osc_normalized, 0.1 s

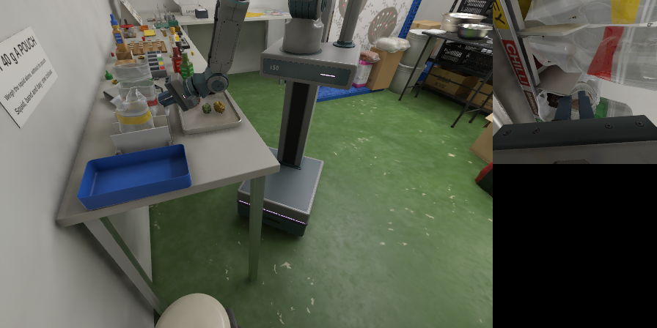R 513 -366 893, 45 -83 -35, 31 -22 92, 11. Base. Camera 1029 191 1236, -69 -30 -66, -40 92 0

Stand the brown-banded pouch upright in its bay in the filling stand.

[0.000, 0.000, 0.000, 0.000, 0.000, 0.000, 0.80, 0.000, 0.000, 0.000]
